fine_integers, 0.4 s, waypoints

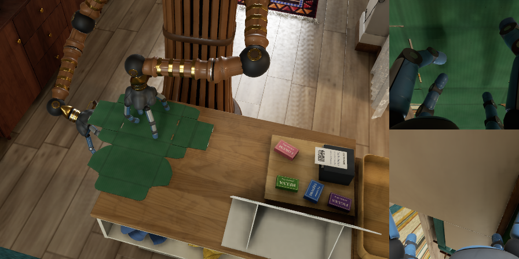R 548 -263 717, 7 92 -39, 73 22 65, 195, tips 0 -137 159, 138 0 162, 0 138 162, -138 0 162. L 552 -112 886, 0 0 -100, -65 76 0, 117, tips 0 107 180, 32 0 179, 0 -30 179, -108 0 179. Base. Camera 1537 283 2119, -61 -11 -78, -19 98 1
54758,-26260,71741,-9772,-21272,-14498,19540,0,-13679,15893,13788,0,16200,1,13784,16202,-13785,2,16201,55219,-11162,88576,10803,-29480,-56,11710,0,10664,17959,3200,6,17865,1,-3007,17896,-10811,4,17938,0,0,0

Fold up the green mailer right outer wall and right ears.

54637,-25544,72717,-9773,-21270,-14499,19540,0,-13625,15861,13767,0,16175,2,13762,16177,-13765,2,16176,55163,-11715,87050,10801,-29494,1,9176,0,8124,17921,2804,6,17937,1,-2807,17896,-9305,4,17939,3,-12,-5
